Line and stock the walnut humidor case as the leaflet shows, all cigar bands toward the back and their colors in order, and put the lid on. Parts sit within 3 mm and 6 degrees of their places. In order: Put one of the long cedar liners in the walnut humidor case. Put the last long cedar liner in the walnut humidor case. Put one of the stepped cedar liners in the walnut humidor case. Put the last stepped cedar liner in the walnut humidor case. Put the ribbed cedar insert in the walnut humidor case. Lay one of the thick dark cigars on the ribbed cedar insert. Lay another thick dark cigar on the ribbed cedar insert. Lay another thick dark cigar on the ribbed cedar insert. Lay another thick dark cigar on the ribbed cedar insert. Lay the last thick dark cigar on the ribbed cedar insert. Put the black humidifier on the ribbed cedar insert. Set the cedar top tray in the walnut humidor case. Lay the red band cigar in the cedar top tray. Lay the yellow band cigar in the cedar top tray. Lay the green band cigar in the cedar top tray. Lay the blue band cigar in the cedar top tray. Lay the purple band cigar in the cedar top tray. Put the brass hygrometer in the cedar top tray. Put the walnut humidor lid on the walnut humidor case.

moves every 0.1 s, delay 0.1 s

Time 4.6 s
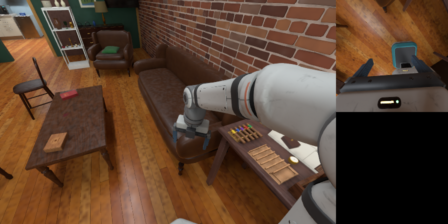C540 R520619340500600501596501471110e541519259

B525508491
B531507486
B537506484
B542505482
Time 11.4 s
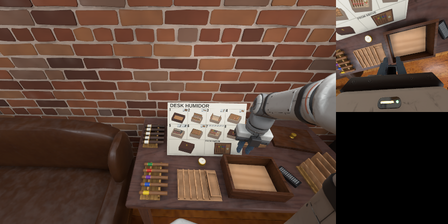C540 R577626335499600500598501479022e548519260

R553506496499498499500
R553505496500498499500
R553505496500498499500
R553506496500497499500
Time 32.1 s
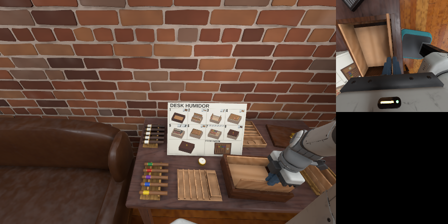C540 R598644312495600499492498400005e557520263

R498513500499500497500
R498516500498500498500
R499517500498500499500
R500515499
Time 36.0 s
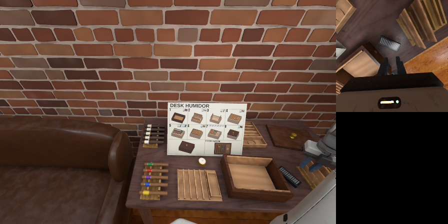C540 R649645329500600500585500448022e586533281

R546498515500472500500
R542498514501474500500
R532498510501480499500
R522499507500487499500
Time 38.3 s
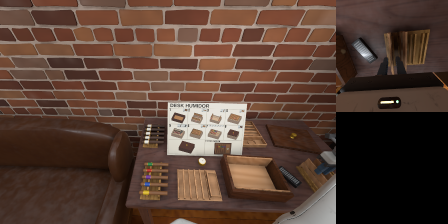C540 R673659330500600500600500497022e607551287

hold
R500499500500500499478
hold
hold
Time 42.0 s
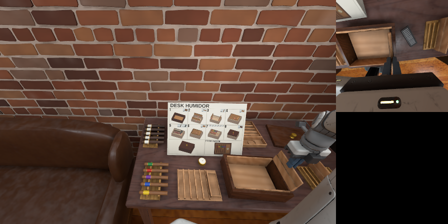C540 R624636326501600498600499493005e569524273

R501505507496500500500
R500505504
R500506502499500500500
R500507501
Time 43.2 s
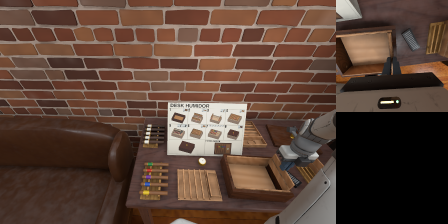C540 R624648329503600499600497492005e574528279

R500514500500500499500
R501511500
R501509500
R501508500
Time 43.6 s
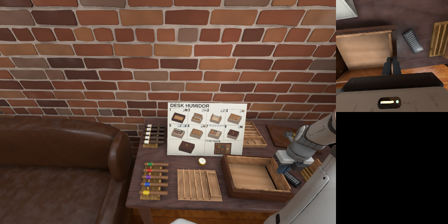C540 R624655328505600499600495492005e577530282

R501507499500500501500
R501505499500500502500
R502504500500500502500
hold
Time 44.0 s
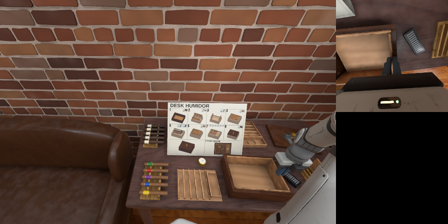C540 R625658328503600499600497492005e579531283

hold
hold
R500500500501500500510
R500500500501500500509
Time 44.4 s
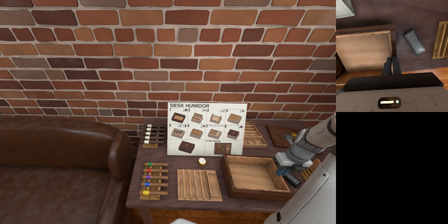C540 R625659328502600500600498492005e580531284

R500500500500500500500
hold
hold
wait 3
R500488500
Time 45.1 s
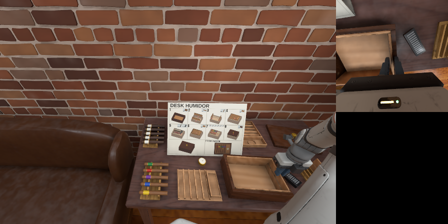C540 R625659328501600500600499492014e580531284

R501476499500501500500
R504472499500507500500
R509477499500514500508
R515486499500522500500
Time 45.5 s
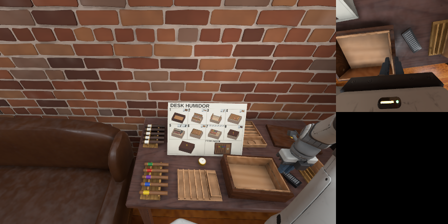C540 R626650328502600500599498488014e577529280

R519493498500528500500
R521497498500532500500
R521498498500533500500
R522499498500534500500
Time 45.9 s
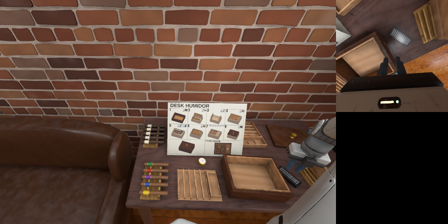C540 R633646328501600499587499450022e579529279

R522499498500534500500
R522499498500534500500
R522499498500534500500
R522499498500533500500
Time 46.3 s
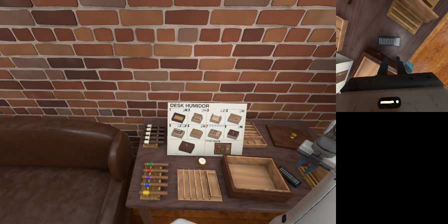C540 R643646327500600499551499414022e584532280

R522499498500533499500
R522498498500534499500
R522498498500534500500
R522499498501534500500
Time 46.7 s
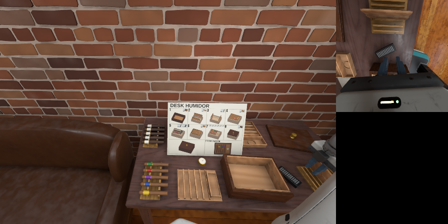C540 R653645326500600499503499400022e590535281

R522499498500534499500
R522498498500534499500
R522498498500533500500
R522499498500533500500
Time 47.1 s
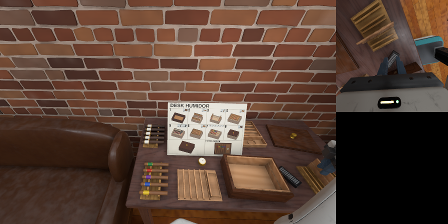C540 R662645325500600499453499412022e595539281

R522499498500534499500
R522499498500534499500
R521498498500534499500
R522499498500534499500
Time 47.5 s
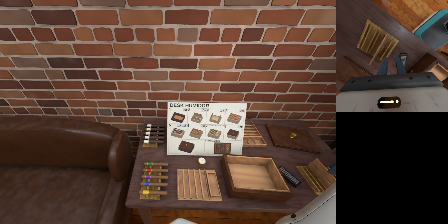C540 R672644324500600499416499446022e601543282

R521499498500532499500
R517499499500526500500
R513499499500520500500
R509499499500513499500
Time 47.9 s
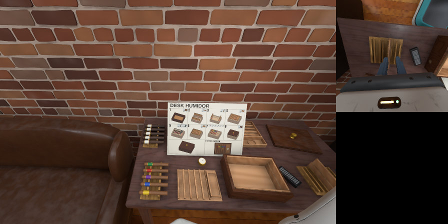C540 R681644324500600500401499489022e606548282

R505499499500507499500
R501500500500503500500
R500500500
hold
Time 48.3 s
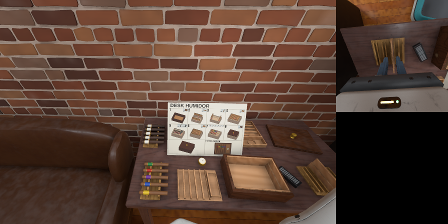C540 R683644323500600500400500503022e608549282

hold
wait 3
R500507506
R500515511
R501521515
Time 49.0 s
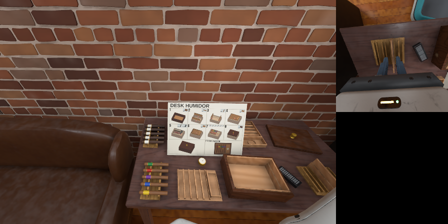C540 R683645324500600500400500503022e609550283

R501521514
R500520509
R499519504
R500516501
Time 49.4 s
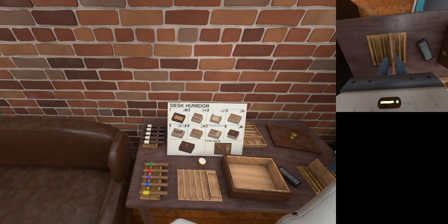C540 R683654330500600499400500503022e611555287

R500513500
hold
R500501499
hold
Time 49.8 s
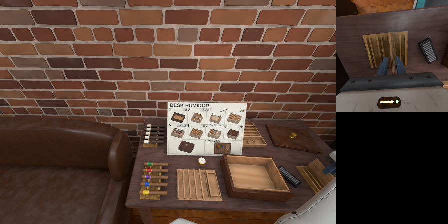C540 R683659330500600499400500503022e613557288

R500500500501500500478
hold
hold
hold
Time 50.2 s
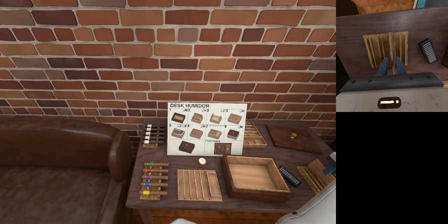C540 R683659330500600500400500503021e613557288

hold
hold
hold
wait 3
R500489500
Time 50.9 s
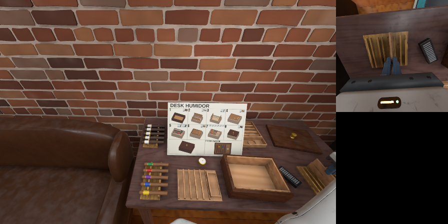C540 R683659330500600500400500503005e613557288

R500477500
R499465500
R499459499
R495459500500496500500
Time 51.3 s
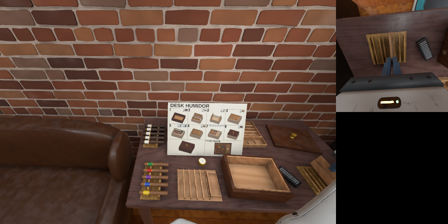C540 R683650330500600500400500503005e610553286

R489466500500491500500
R480479500499484500500
R473489499499479500500
R468496500500475500500
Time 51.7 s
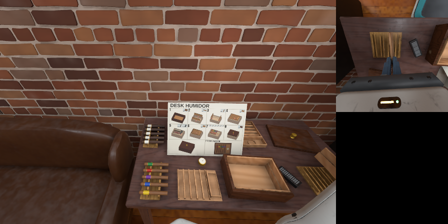C540 R678636330500600500401500489005e604546284

R466499500500473501500
R466500500500473501500
R466500500500473501500
R466499500500473500500
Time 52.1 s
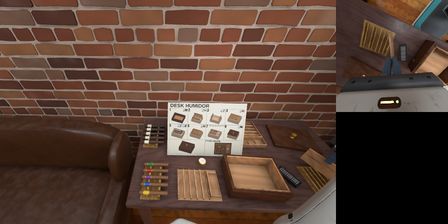C540 R664635330500600500412500452005e594538282

R466500500500473500500
R466500500500473501500
R466500499500473501500
R466500499500473500500
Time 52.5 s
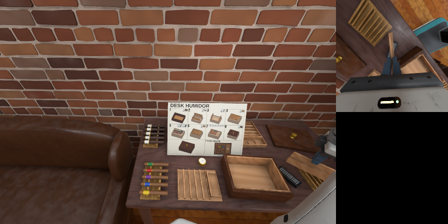C540 R649635330500600500439500421005e585532279

R466500500500472500500
R466500500499472501500
R466500500499473501500
R466500500500473501500
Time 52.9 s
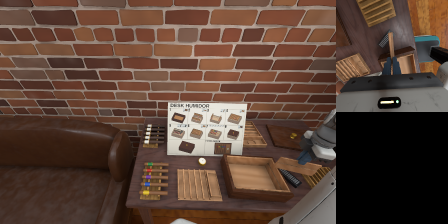C540 R634636330500600500477500403005e576528277

R466499500500473500500
R466499500500473500500
R466500500500473501500
R466500499500473501500
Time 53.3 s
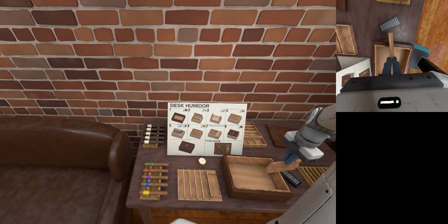C540 R619636330501600500518500402005e567524273

R466500500500473500500
R466500500500473500500
R466500500500473501500
R466500500500473501500
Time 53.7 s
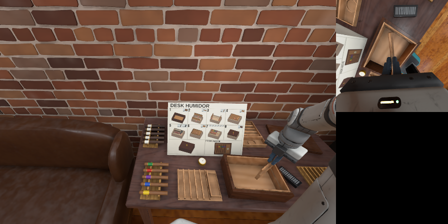C540 R605636330501600500556499417005e560522270

R466500500500473501500
R466500500500473500500
R466500500500473500500
R466500499500473501500
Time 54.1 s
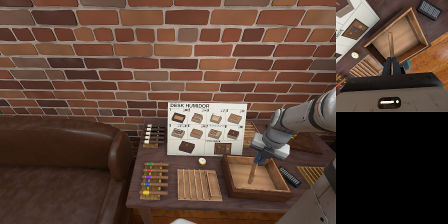C540 R590636330501600500584499446005e553520266

R468500500500474501500
R473500500500479501500
R480500500500484500500
R487500500500489500500
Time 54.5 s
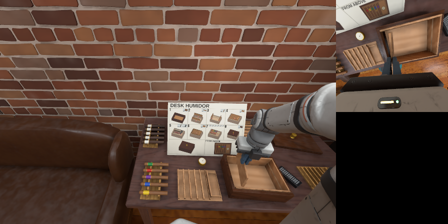C540 R576636330500600500598500481005e549519262

R493500500500494500500
R497500500
hold
hold
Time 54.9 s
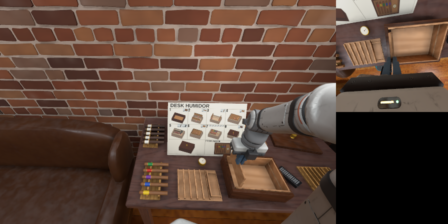C540 R572636330501600500600499492005e548519261

hold
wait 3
R500501504497500501500
R500504507495500501500
R500505508494500501500
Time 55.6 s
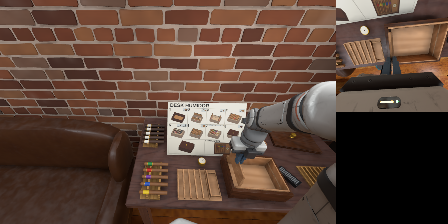C540 R572637331500600497600500492005e549519263

R500504507495500501500
R500505504
R500507502
R500507500
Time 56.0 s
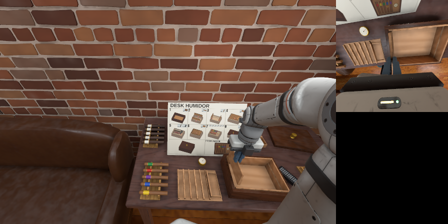C540 R572639333499600492600500492005e551520270

R500507501
R501507500502500501500
R501508498504500501500
R500510497505500501500
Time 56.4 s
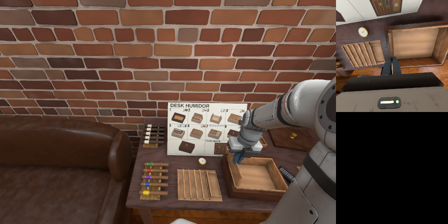C540 R572643333498600494600501492005e552521272

R499513497505500501500
R500517498503500501500
R500520499501500501500
R499519500501500501500
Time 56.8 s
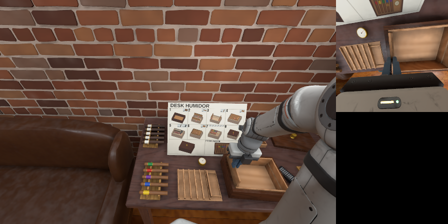C540 R572649332497600499600503492005e553521273

R498515499
R499511499
R499509501
R499507501
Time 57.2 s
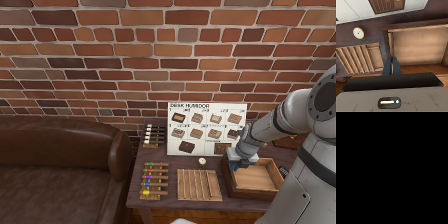C540 R572655332496600500600504492005e555523278

R499506500500500499500
R498505500500500498500
R498504500500500498500
R499502500
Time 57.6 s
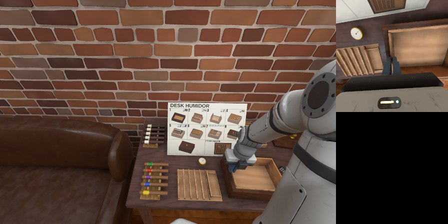C540 R571658332498600500600502492005e555524280

hold
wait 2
R500500500500500500510
R500500500500500500509
hold
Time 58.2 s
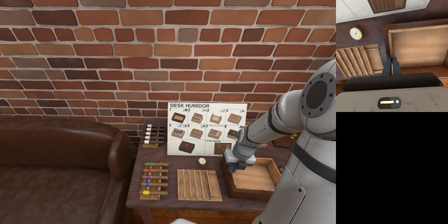C540 R571658332499600500600501492005e555524281

hold
hold
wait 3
R499490499
R497481499
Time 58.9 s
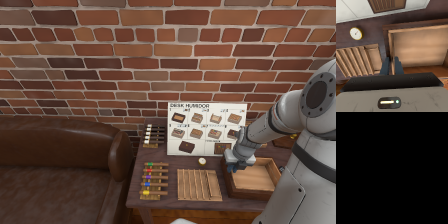C540 R571658332499600500600501492014e555524281

R491480498
R484486498499499499505
R473494496
R462500494500499500500
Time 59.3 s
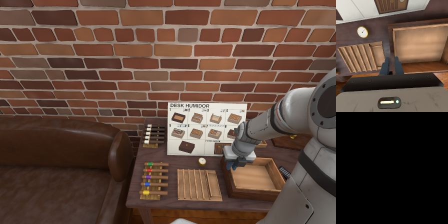C540 R567651332500600500600500493014e551521274

R455503493
R451504493500499500500
R451505492500498500500
R454507493
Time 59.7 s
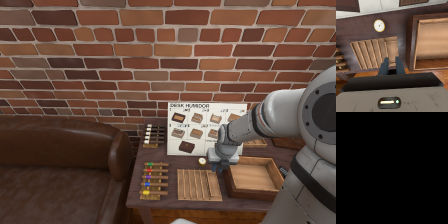C540 R549652329500600499600500494019e545520271

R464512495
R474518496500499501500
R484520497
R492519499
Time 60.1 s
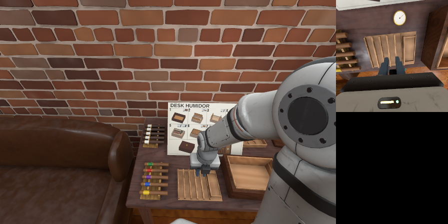C540 R533657326501600500600499496019e540521275

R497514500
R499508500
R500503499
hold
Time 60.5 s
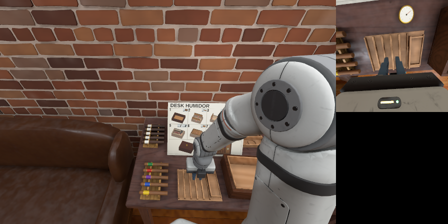C540 R531663326500600500600500496019e539523281

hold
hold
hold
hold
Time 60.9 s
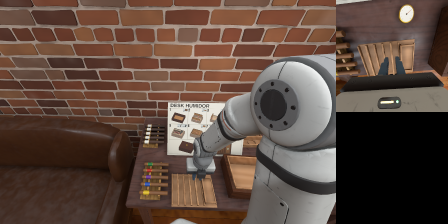C540 R531663326500600500600500496019e539523281

hold
R494500495
R488500489
R487500488500499500500
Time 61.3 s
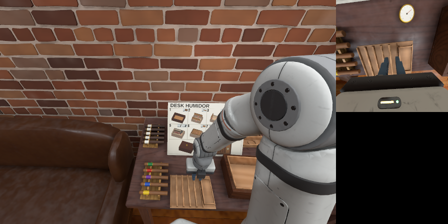C540 R530664325500600500600500496019e538523281

R489500490
R493500493
R495499496
R498499498
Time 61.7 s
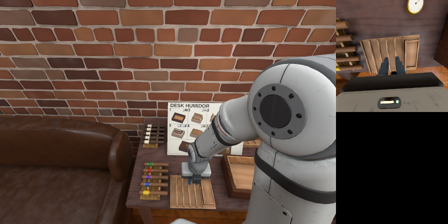C540 R525664321500600500600500497019e536523278

hold
hold
hold
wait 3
R495509499
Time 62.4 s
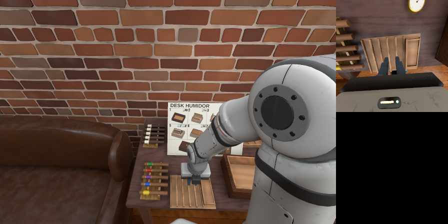C540 R525663320500600500600500497019e536523278

R491519499
R492523499
R496521499
R499517499
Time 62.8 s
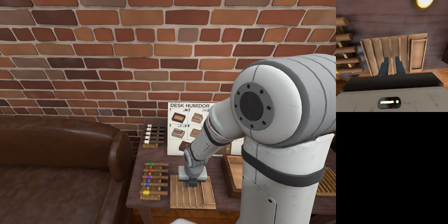C540 R522670320500600499600500497019e533525285

R500514500
R500508500
hold
R500499500501499500500
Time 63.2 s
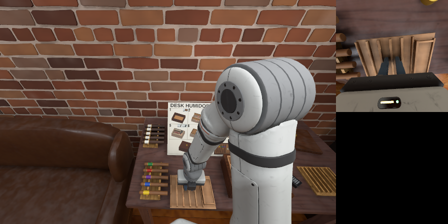C540 R522676320500600499600500497019e531529292

R500499500501499500481
R500500500500500500500
hold
hold
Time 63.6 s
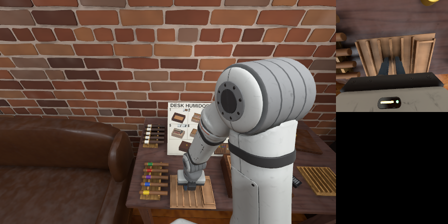C540 R522676320500600500600500498013e531529292

hold
hold
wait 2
R500490500
R500478500
